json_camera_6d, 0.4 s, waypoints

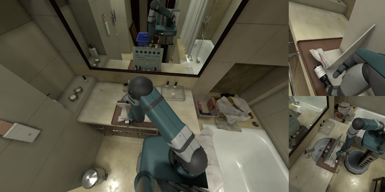R -122 230 893, -11 70 70, -45 -66 59, 10, tips 15 29 124, 16 65 125, 6 43 74. Base. Head 8 55. Camera 1755, 0 -57 -82
{"arm": {"position": [-0.122, 0.230, 0.893], "rotation": [-0.884, 0.255, -0.392, -0.455, -0.664, 0.593], "gripper": 0.010, "thumb": [0.015, 0.029, 0.124], "index": [0.016, 0.065, 0.125], "middle": [0.006, 0.043, 0.074]}, "base": [0.000, 0.000, 0.000], "head": [0.140, 0.959]}

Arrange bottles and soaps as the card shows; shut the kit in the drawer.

{"arm": {"position": [-0.119, 0.228, 0.917], "rotation": [-0.934, -0.147, -0.325, -0.135, -0.698, 0.703], "gripper": 0.018, "thumb": [0.015, 0.023, 0.125], "index": [0.016, 0.070, 0.126], "middle": [0.006, 0.043, 0.075]}, "base": [0.000, 0.000, 0.000], "head": [0.140, 0.957]}
